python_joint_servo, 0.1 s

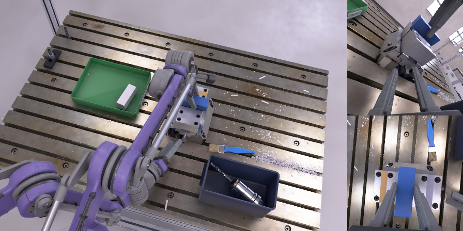R joints 6 65 104 -14 78 -93, 724 -307 160, 12 -26 -96, -99 0 -12, 33. L joints -43 75 157 117 -29 115, 583 -275 75, 91 -29 -29, 2 -68 73, 32. Torso joints 328. Camera 81 -365 1168, 49 10 -87, 27 -96 4
right.servo_j([0.096, 1.143, 1.820, -0.245, 1.354, -1.616])
right.gripper.move(0.033)
left.servo_j([-0.758, 1.316, 2.735, 2.040, -0.508, 2.004])
left.gripper.move(0.032)
torso.move(0.328)

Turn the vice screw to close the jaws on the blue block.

right.servo_j([0.096, 1.131, 1.837, -0.245, 1.353, -1.618])
right.gripper.move(0.000)
left.servo_j([-0.755, 1.384, 2.685, 2.051, -0.477, 1.994])
